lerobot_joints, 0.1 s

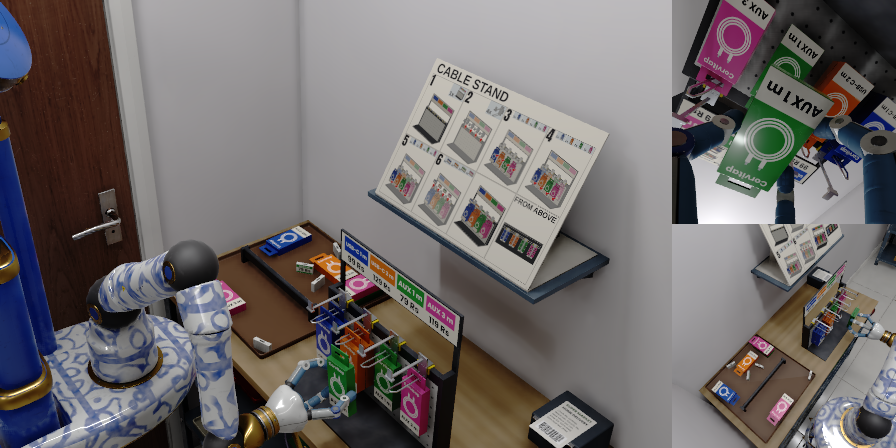R joints 76 45 -15 115 95 100 107, 318 -400 162, 100 4 0, -4 100 -8, 64, tips 0 -48 147, 31 19 145, -30 20 145. Torso joints 477. Base. Camera -404 -1342 1290, 51 67 -54, 79 -61 0
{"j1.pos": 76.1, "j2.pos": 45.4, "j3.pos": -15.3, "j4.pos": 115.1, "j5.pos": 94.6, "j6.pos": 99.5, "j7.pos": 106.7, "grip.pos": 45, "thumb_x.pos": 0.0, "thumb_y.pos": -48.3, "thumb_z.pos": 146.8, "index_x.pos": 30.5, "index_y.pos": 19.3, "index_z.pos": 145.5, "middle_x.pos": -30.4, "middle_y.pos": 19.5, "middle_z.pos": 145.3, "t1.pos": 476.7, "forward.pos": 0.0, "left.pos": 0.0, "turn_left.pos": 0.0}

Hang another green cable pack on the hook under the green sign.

{"j1.pos": 75.4, "j2.pos": 51.1, "j3.pos": -12.7, "j4.pos": 113.8, "j5.pos": 99.5, "j6.pos": 97.5, "j7.pos": 106.3, "grip.pos": 35, "thumb_x.pos": 0.0, "thumb_y.pos": -32.0, "thumb_z.pos": 144.4, "index_x.pos": 31.2, "index_y.pos": 9.3, "index_z.pos": 144.4, "middle_x.pos": -31.4, "middle_y.pos": 9.4, "middle_z.pos": 144.2, "t1.pos": 476.8, "forward.pos": 0.0, "left.pos": 0.0, "turn_left.pos": 0.0}
